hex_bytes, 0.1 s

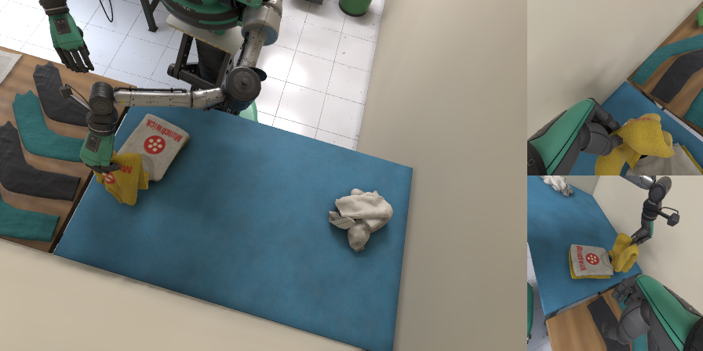R -470 817 670, 0 100 0, 33 0 -94, 46, tips 15 16 124, 21 77 125, 4 77 125, -13 77 122, -28 79 109. L -364 833 342, 4 100 8, 45 -9 89, 0, tips 13 -37 125, 20 -51 126, 3 -51 126, -13 -47 122, -28 -49 109. Base. Camera 1031, 8 93 35, 100 -9 0

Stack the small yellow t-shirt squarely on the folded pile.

8008008008008008008578008008008008008008008008008008008008008008007FC832815818800800FFF800800800800800800800800800800800800800800800800800800
